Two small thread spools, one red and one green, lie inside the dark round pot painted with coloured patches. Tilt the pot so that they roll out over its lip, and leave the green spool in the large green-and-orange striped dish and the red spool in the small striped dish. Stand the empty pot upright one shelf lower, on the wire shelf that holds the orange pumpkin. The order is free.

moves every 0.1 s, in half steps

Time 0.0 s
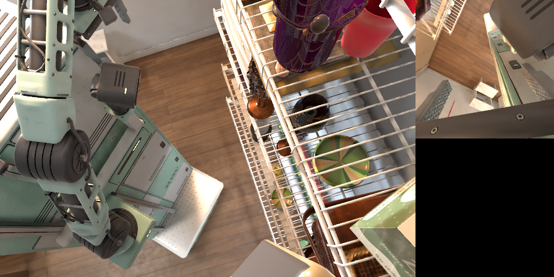C571 R425637356500600500451500413110e410622284

hold
R496470489513506493500
R491424470534512483500
R495388442550518476500
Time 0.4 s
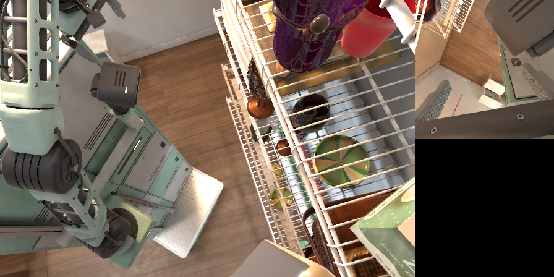C571 R424628352507599513447515416110e407620279

R508382425551518474500
R534400412541514474500
R556418404530508475500
R576444397517504475500
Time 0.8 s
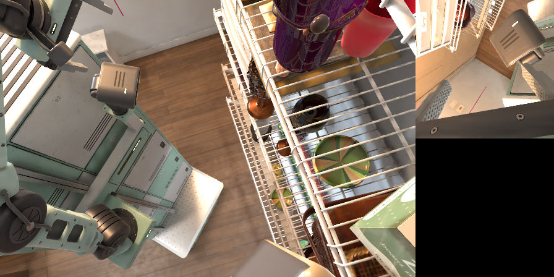C571 R431610335524590537446544429110e396615257

R590468395504498475500
R601492399493496477500
R607508401483494476500
R608524405475492477500
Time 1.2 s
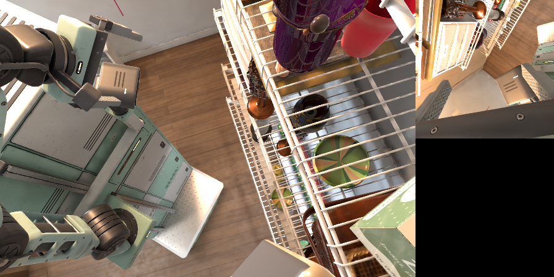C571 R451609315537587534456548425110e389614247

R613536408469490475500
R614546414464488474500e498500486
R614554420460488471500e498500486
R614564427456486468500e496502486
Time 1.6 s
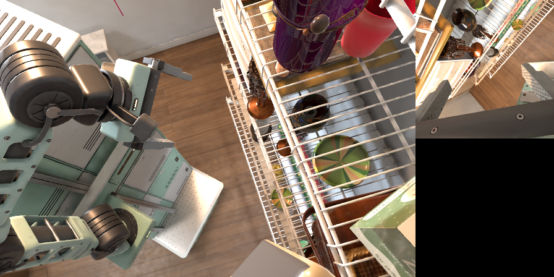C571 R473618299550585517470536412110e388615244

R612570433453486466500
R611578440453482463500
R608582450454480458500
R605588463456474455500
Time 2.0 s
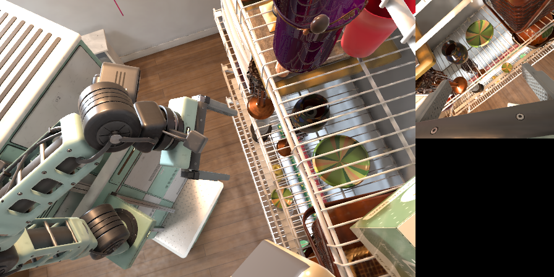C571 R494633287569572500487513402110e386615242

R601594478459470452500
R592598496466462453500
R584602513472454455500
R560588524483456466500
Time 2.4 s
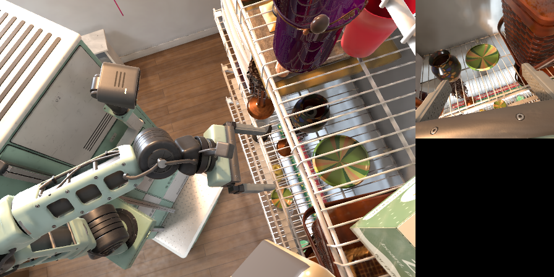C571 R512651285587549507513491401110e385615242

R537564527492466481500
R520540526500476490500
R514528521502480494500
R514528518502482494500
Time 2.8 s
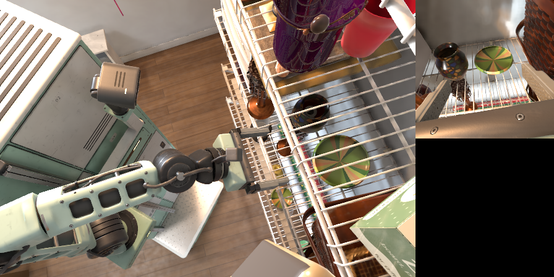C571 R516660289588543521528489405110e388615245

R514528518501482496500
R514530518501480496500
R519540528505470497500e537498521
R528560542508454499500
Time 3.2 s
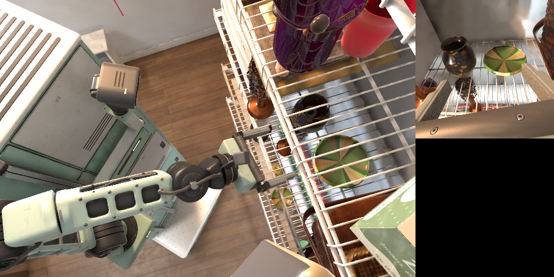C571 R520667294584540537543490410110e392614248

R532568550512444504500
R527566552515440510500
R516546538513454510500
R505522519
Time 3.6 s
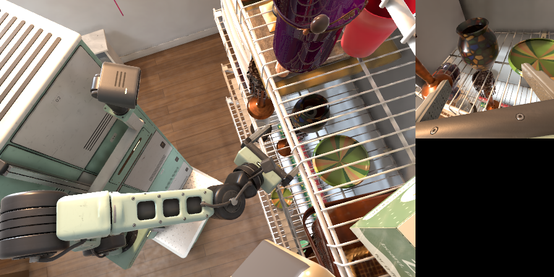C571 R525678302565540565571500430110e410616253

hold
R498498503
R499498502
hold
R499498502
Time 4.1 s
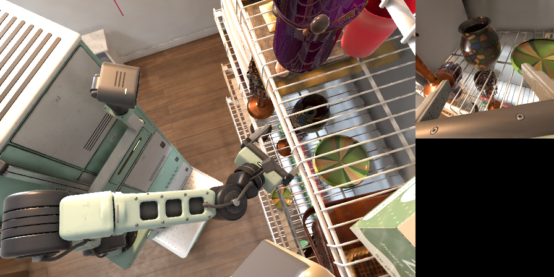C571 R525678302564539566572500430110e412616253

R517502521
R543506549
R559512570
R563512575
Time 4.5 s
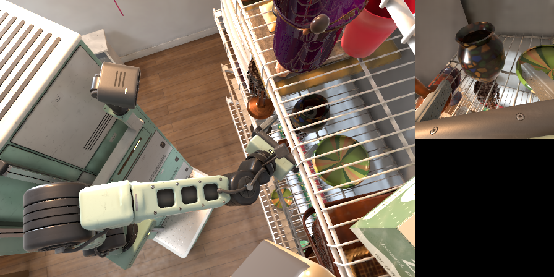C571 R533680311564540566572500430110e419618256

R556508567
R551506558
R544504550
R541504545
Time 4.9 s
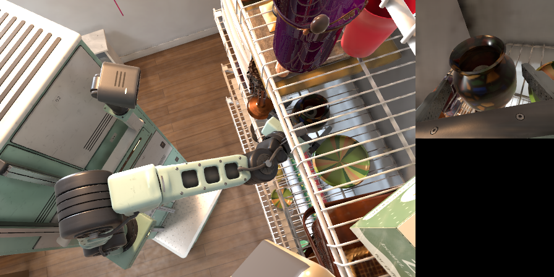C571 R543681322564540566572500430110e430622261

R529500531
R513500516
hold
R497498500501500498471
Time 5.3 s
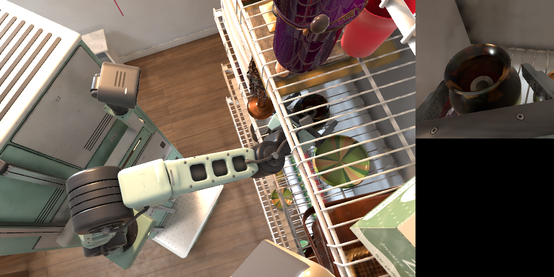C571 R546681325564539566571500430110e434624263

hold
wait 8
R496498502
R496496502
hold
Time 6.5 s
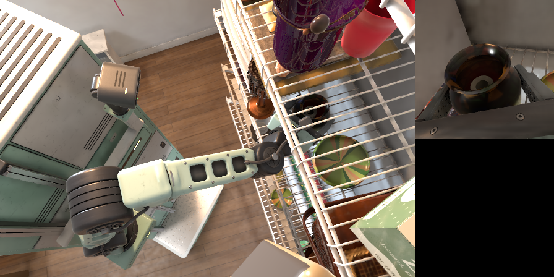C571 R546681325565539566571500430090e433624263

hold
R500480500508506506500
R505466497517512514500
R515460491528520520500
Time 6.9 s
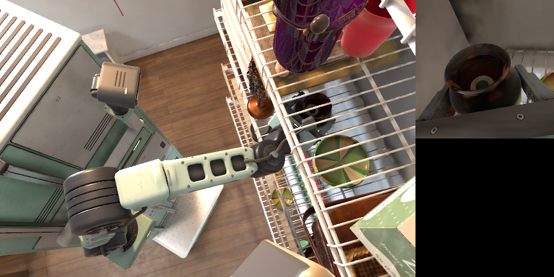C571 R547678325566538565568509427090e433624262

R522470485534528524500
R529480482542534528500
R535488479546538529500
R536494477548540530500
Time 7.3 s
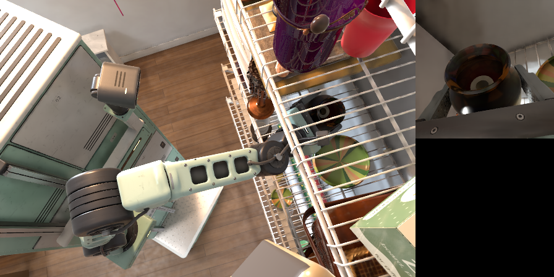C571 R553675321573534559545541421090e434624262

R537494476548540530500
R536494477550540530500
R535496479552538528500
R529498482554536525500
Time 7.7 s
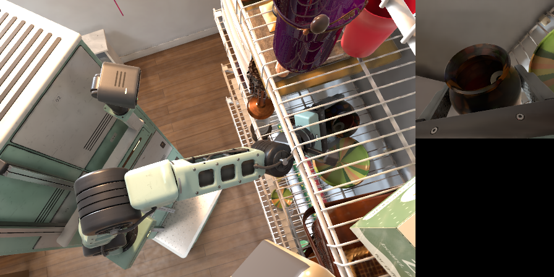C571 R560674317581531550514572432090e436625262

R525498484555532523500
R521500486558530520500
R522500485559530519500
R521500486559530519500
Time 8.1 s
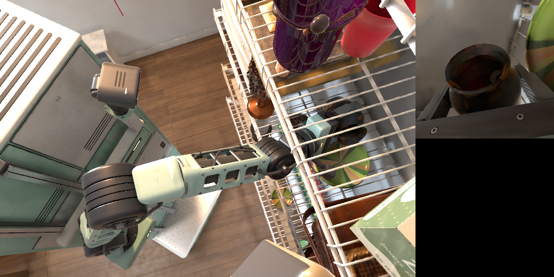C571 R565675314586525543491593465090e439627265

R521500486559528519500e509510520
R518500484559528519500
R515502484560526517500
R511500483558522517500
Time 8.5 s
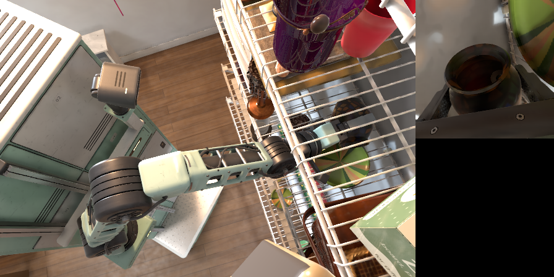C571 R569676310591521536476597506090e440629268

R508500483554516515500
R504498482550512514500
R500498484548510513500
R497498485543508511500
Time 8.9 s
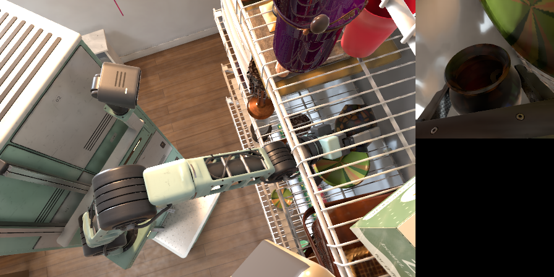C571 R570676307592518535468586540090e442629264

R497498488538506510500
R497498488531506509500
R497498490531506509500
R495496491529506508500
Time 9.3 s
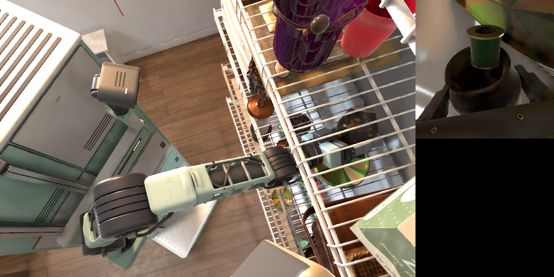C571 R570676305592516535465573559090e443629261

R496498489529504508500
R495496491529504508500
R496496489532504508500
R493496489532504508500
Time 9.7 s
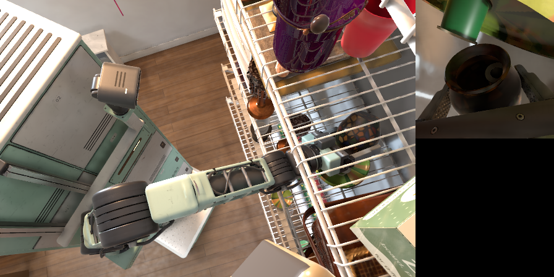C571 R570676302592514535463557574090e444629257

R493496489531504506500
R493496492529504508500
R492494494531504506500
R492494494531504506500
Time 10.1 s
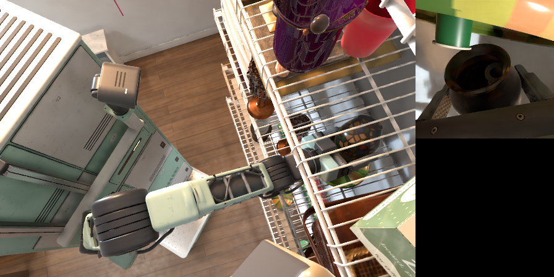C571 R569676300593512536463538584090e444629254

R491494495532504505500e504502472
R491492495530502504500e506502464
R491492495529502505500e507504462
R491482498522502505500e500500472
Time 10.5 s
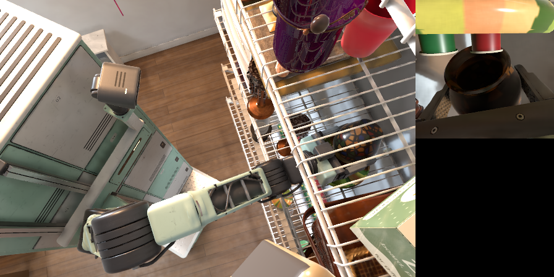C571 R568675299593508536463519591090e445629248

R493474499513502503500e495498481
R497462500503500500500e490494487
R499456502494498498500e487492490
R496454502485498496500e482490496
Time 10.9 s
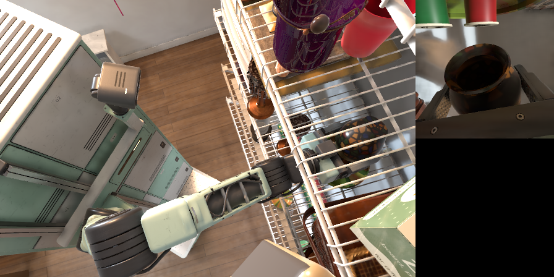C571 R568668299593508536463519591090e443628245

R493460499477498494500
R486472499461496492500
R480482497444492487500
R475488493433490485500
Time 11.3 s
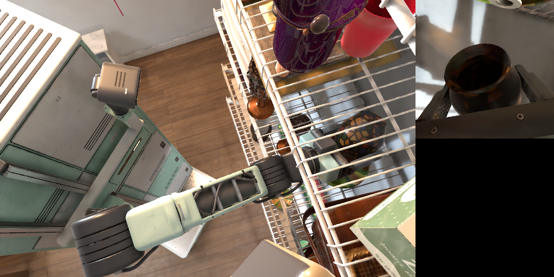C571 R565664298592512536462546580090e438625246

R472490490430490483500
R460492489430488483500
R447494483434486481500
R426496474439482480500
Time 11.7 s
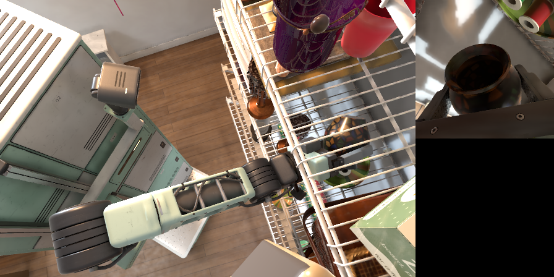C571 R557663295591518537465581547090e430622248

R410498469445478479500
R393500464448476479500
R385502465451474479500
R382504465451474479500
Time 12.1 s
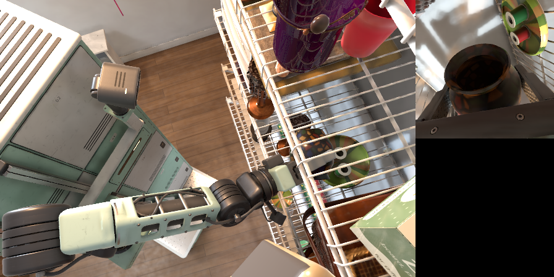C571 R537663288587519545474596511090e413616247

R380506464451472479500
R383506464452474480500
R383506464452474480500e400498536
R383506461452474480500
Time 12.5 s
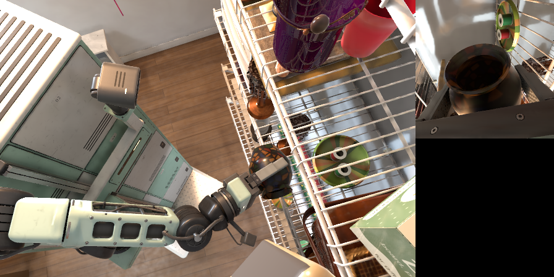C571 R515665281582523553489596475090e393615255

R389504463454474481500
R427502476469484488500
R466500491
hold
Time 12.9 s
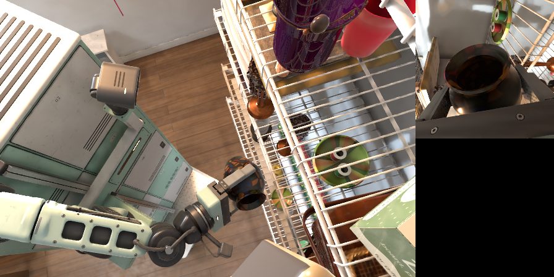C571 R503666276578528556499590457090e380616259

R502498501
hold
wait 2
R500496503
hold
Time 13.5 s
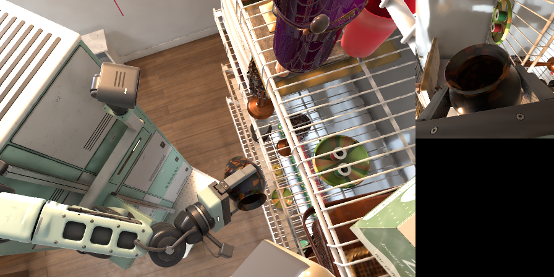C571 R503666276578527556499590457090e380616259

hold
hold
R493552512477476500500
R488608521453454498500
R487642526446444491500
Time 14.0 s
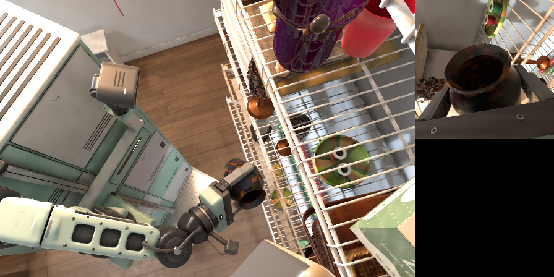C571 R502675278570536562506583445090e387615256

R486640527452446480500
R486640527453454478500
R487640523450464483500
R489642520443476488500
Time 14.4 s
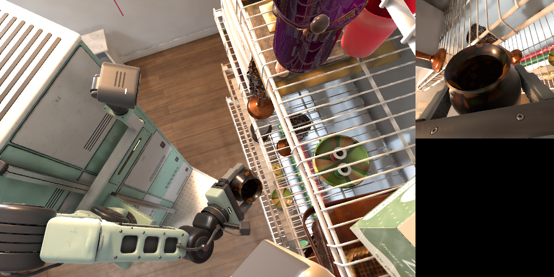C571 R500703283555549567535560428090e406615247

R489640517442482493500
R490634515445488495500
R492624514451492497500
R493618515457494496500
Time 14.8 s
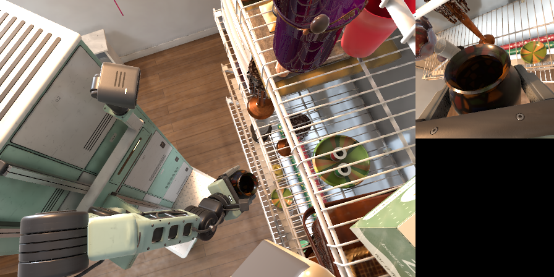C571 R499729286552568551545529415090e421618245

R496616518461494497500
R507608521468494495500
R522598527475496490500
R538578533484496485500
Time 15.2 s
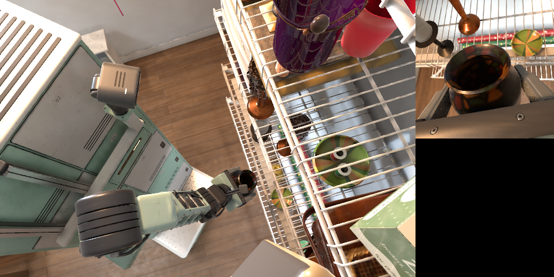C571 R500751290553576537549509413090e440627256

R553562539491496483500e576560578
R569542545503498474500
R585524554517498460500
R592510555526500451500
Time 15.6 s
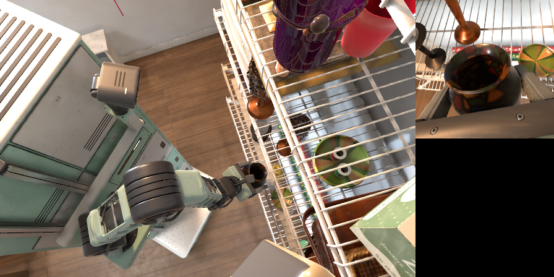C571 R512761298564567538551501414090e456639269

R590502554527500453500
R575502547523500462500
R557506535517500472500
R538510523511500483500
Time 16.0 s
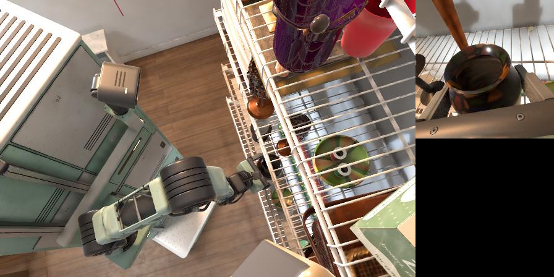C571 R527764307578543547552500414090e468655274

R521512512
R509510507
hold
hold
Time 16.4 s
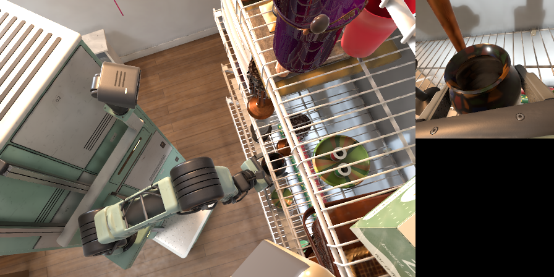C571 R530766309579539547551500414090e471659274

hold
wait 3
R496496499
hold
hold
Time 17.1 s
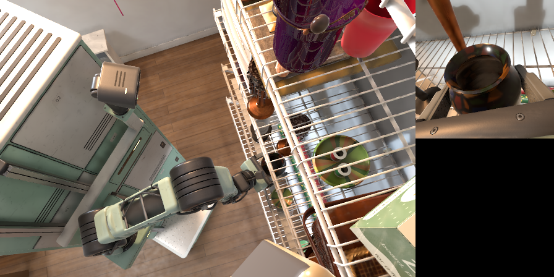C571 R530766309579539548552500414090e471659274

hold
R499498502500500500520
hold
hold
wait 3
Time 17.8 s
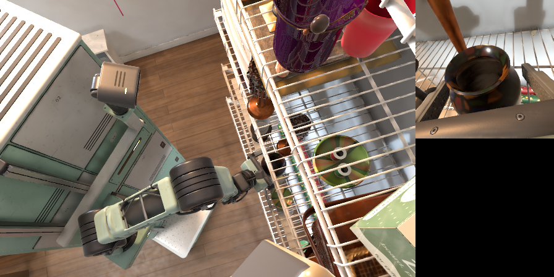C571 R530766309579539548552500414110e471659274

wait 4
R497500500
hold
hold
hold
R459496478486500524500
R418494453472500545500
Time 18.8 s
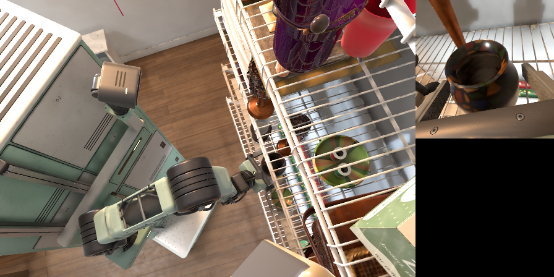C571 R526766306575548545552501414110e470657274

R390482436470500548500
R390478436477500535500
R409462441483498525500
R427444447485498519489
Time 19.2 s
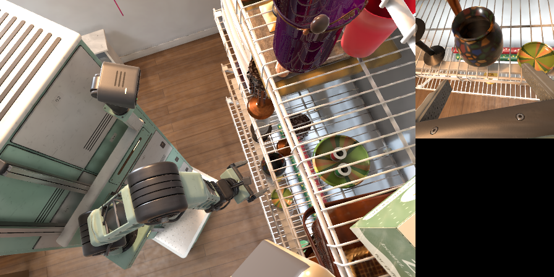C571 R507761294562570537552499415110e455639268

R454418451484510520500
R474400456483522525481
R491378463483526525500
R502366466484524523491
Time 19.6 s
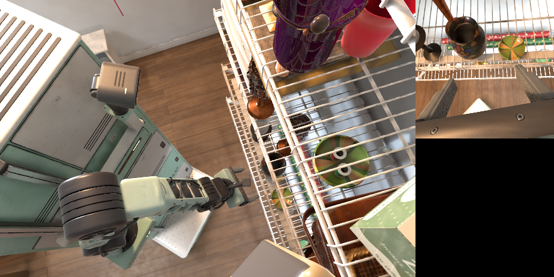C571 R503741286554581522541497409082e431622260

R509358469489514511500
R514354470492506501492
R515356471495496491500
R515356474494488488491
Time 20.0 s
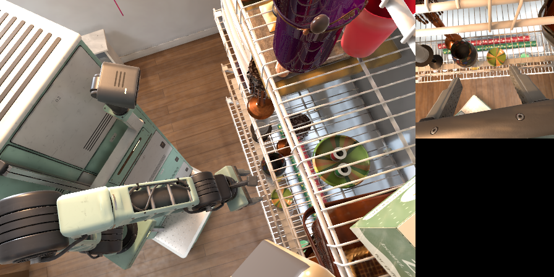C571 R505714280555582516539492408065e409615252

R517358478498480483500
R519362482499476479492
R529374490501474476500
R538392497501472476500
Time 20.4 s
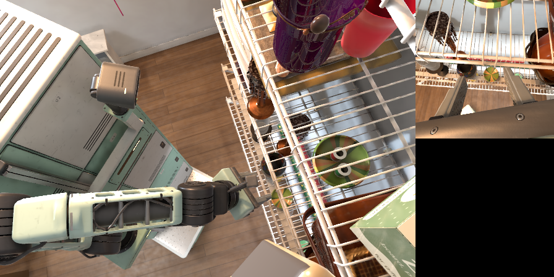C571 R510688277562574525551486415057e395614252

R551418507502474478500
R562438516502476481500
R575464528503480487500
R585480537503484490500
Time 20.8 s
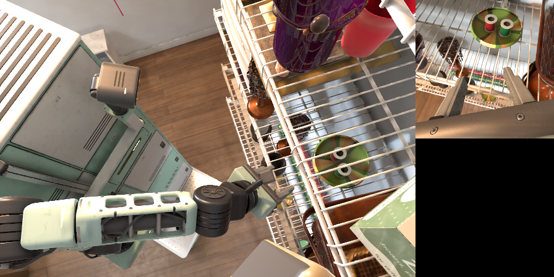C571 R522678280565567536562481424057e400614250

R592494542503490492500
R593498543502494494500
R593502543
R593502543e590528518
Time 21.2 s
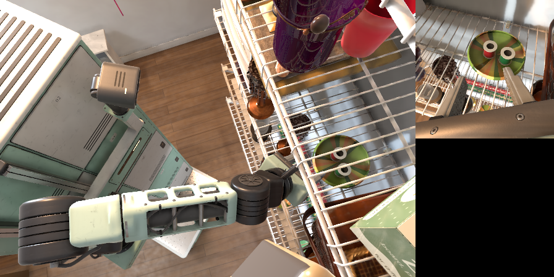C571 R540677288565565539564480426057e418617251

R593502543e590532525
R586502540
R559500526
hold
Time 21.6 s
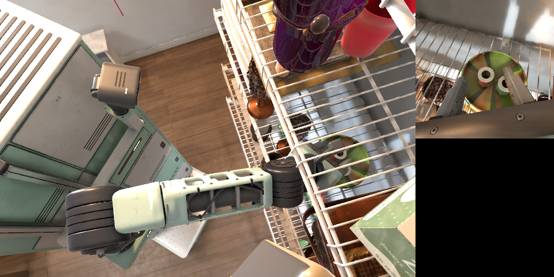C571 R555678294565565539564480426057e434623255

hold
hold
hold
R509518507
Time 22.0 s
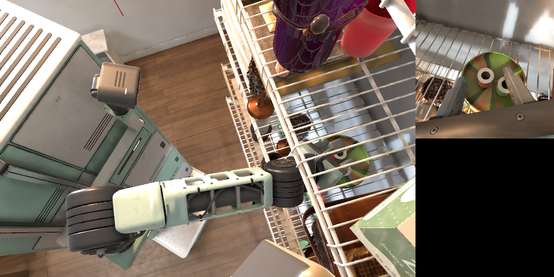C571 R555678294566564539564480426057e434623255

R520536513
R525544517
R522536515
R516526512
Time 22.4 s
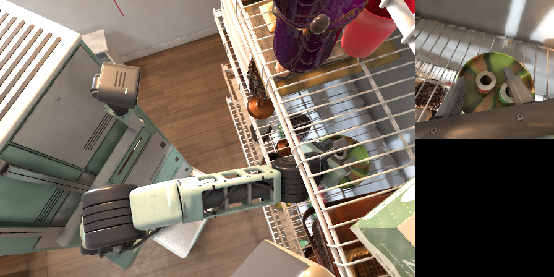C571 R560686297566564539564480426057e440626256

R513522510
R507512508
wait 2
R497498500500500500470
hold
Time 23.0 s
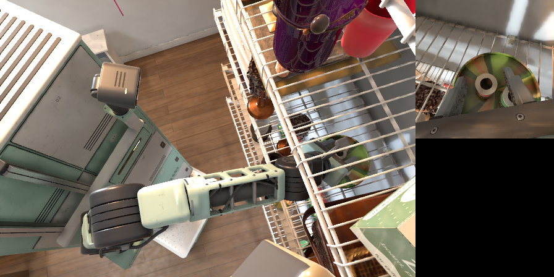C571 R561688298566564539564480426057e442628256

hold
hold
hold
hold
R499496502
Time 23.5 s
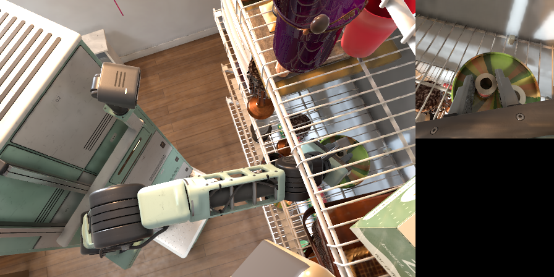C571 R561688298566564539564480426033e442628256

R499480502
R499462502500500500490
R496450502
R496452502
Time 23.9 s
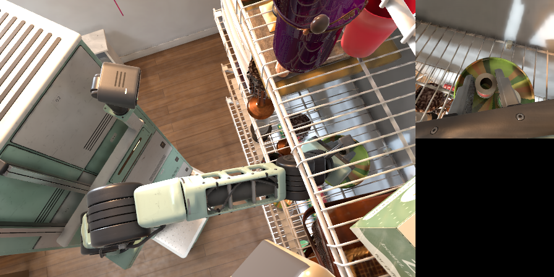C571 R561683298566564539564480426033e441627257

R498468503
R500484500
R499496502
hold
